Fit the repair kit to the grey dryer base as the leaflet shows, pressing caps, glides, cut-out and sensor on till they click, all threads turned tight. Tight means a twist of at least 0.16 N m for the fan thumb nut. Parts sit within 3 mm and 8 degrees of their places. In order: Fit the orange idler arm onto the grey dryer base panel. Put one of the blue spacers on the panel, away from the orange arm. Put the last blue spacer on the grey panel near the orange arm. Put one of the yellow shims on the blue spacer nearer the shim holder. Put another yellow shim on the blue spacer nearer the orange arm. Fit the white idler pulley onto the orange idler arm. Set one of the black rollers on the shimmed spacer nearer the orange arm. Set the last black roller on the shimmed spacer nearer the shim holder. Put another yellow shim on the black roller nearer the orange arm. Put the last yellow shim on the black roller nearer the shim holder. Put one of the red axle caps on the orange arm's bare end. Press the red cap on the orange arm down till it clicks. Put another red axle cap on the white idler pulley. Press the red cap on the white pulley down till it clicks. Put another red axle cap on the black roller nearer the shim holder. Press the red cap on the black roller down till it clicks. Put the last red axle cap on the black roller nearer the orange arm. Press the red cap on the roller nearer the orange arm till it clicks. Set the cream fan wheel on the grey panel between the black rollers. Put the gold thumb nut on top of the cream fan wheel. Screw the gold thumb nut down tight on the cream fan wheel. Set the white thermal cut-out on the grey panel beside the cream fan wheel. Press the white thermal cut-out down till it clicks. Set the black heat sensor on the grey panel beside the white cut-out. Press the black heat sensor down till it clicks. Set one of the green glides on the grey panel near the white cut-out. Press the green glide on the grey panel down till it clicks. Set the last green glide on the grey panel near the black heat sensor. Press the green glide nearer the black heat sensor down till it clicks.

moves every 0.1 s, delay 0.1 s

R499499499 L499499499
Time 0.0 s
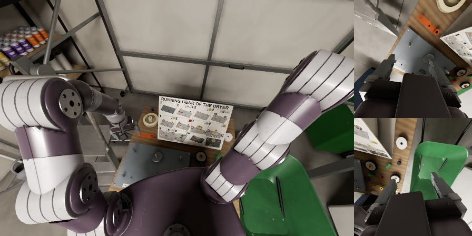C555 R597645335500600500597500525094e560541298 L433656331500600499597500524094e437545288

R499496499 L499497499
R499490499e500491500 L499491499e500491500
R499482499e500482500 L499483499e500482500
R500475498e500477500 L499475499e500477499
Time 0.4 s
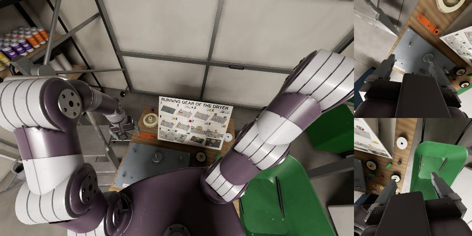C555 R597645335500600500597500524094e560542298 L433656331500600499597500524094e437546288

R499472498e498476498 L500472498e500475496
R499473499e498477498 L500473498e500476497
R499477499e500478500 L499477499e500478500
R499479499e501479500 L499480499e500479502
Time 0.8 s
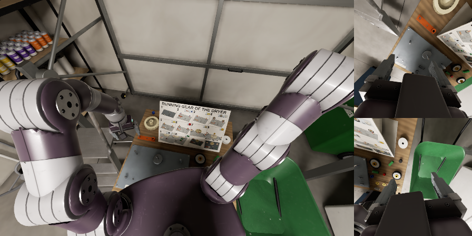C555 R597643335500600500597500524094e559542298 L433654331500600500597500524094e437545287

R500478499e500478500 L499479499e500479501
R500480499e501479501 L499481498e500480501
R499486498e503482502 L499486498e499483504
R499493498
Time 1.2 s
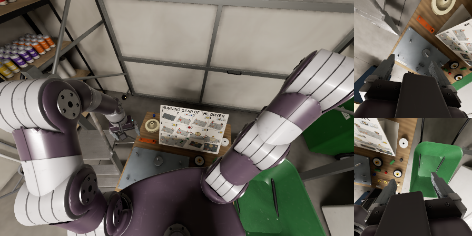C555 R597644335500600500597500524094e560542298 L433656331500600499597500524094e437546287

hold
hold
hold
hold
R495502493500497500500 L502507502500504500497
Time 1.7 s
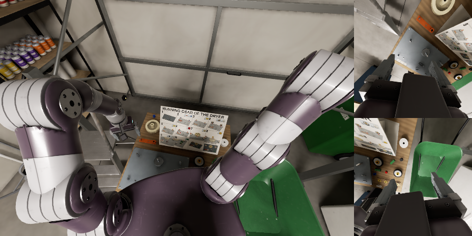C555 R597645335500600500597500524094e560541298 L433657331500600499597500524094e437545288

R490507487500493500500 L506516507500510500488
R483513477500486500500 L511528513500520500500
R478518469500479500500 L514536517501528499491
R475521465500474500500 L515539518501532499500
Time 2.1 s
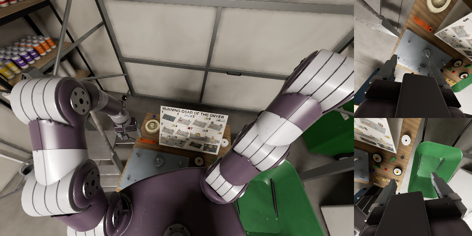C555 R594648330500600500594500534094e559540297 L436663334500600499600501510082e438549294

R474521464500471500500 L514536516501533500491
R474520463500470500500 L514534515501534500500
R475520463500470500500 L513533515501534500491
R475521465500472500500 L513532515501534500500
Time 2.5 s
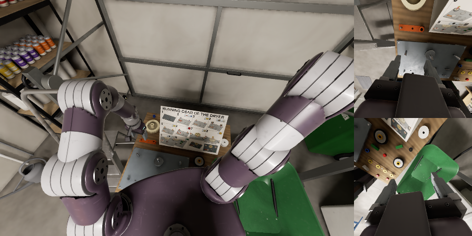C555 R584658316500600500573500569094e558539293 L442679341500600499593500463064e441561307

R476520466500475500500 L513532515501534500491
R480516472500482500500 L513534515501534499500
R487510481500490500500 L513535516501534499491
R493505490499495500500 L514538516501534500500
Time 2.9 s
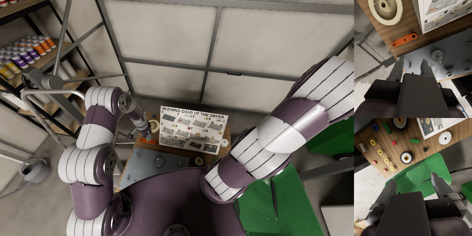C555 R574666303500600501545499589094e560541292 L448693348500600499565499424046e445574316

L513540516501532500496
L510536512501526500500
L505529506502518499500
L502519502502509499500
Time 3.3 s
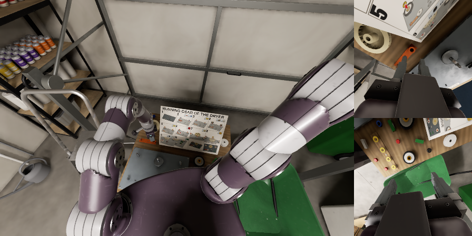C555 R573668300500600500541500591094e561542292 L453709354500600499527499404033e449590322

L500510500501503500500
L499505499
hold
hold
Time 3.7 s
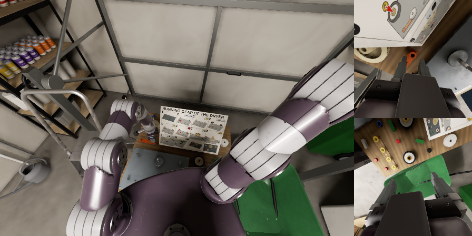C555 R573668300500600500541500591094e561542292 L454714355500600500519500402033e450595323

hold
hold
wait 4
R499498497 L499499498
R498498497
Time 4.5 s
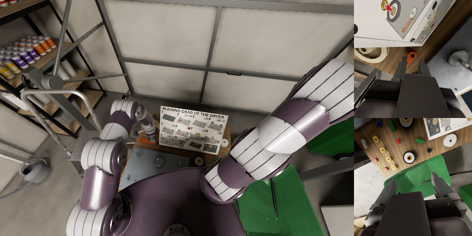C555 R573668300500600500541500591094e561542292 L454715355500600500519500402033e450595323

hold
hold
hold
L498507499
L498516499
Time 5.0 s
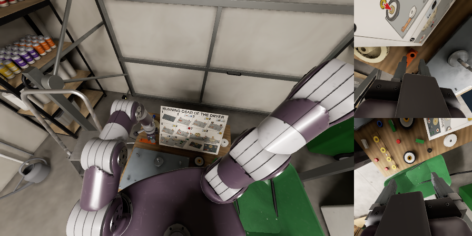C555 R572668300500600500541500591094e561542292 L454715355500600500519500402033e450595323

L498520498
L499519499
L499519499
L499517499
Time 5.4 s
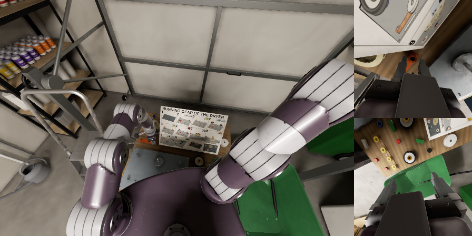C555 R572668300500600500541500591094e561542292 L453722355500600500519500402033e449602325

L499510499
hold
hold
L500499499500500499467
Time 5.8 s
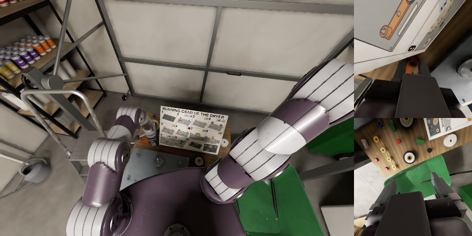C555 R572668300500600500541500591094e561542291 L453727355500600500519500402033e449607325

hold
hold
hold
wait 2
L499490499500497500500
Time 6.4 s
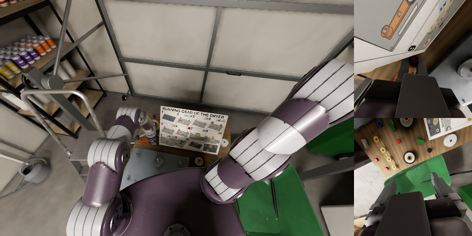C555 R572668300500600500541500591094e561542292 L453727355500600500519500402023e449607325

L498480498500491500500
L496469495500481500500
L495462489500472500500
L492462484500467500500
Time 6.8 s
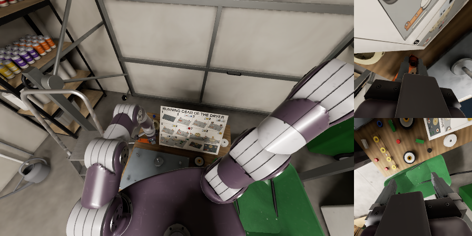C555 R572668300500600500541500591094e561542291 L453720354501600500532500405023e449600324

L490468480500467500500
L488476477499466500500
L486481475499466500500
L485485474499465500500
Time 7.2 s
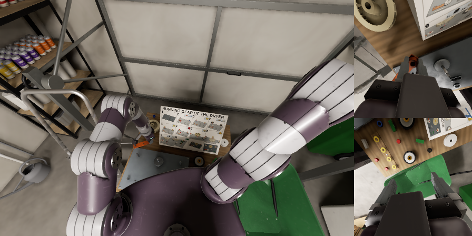C555 R572668300500600500541500591094e561542292 L449707347501600501572500430023e446586320

L486488473499466500500
L486491473499466500500
L486494473500466500500
L486496473500466500500
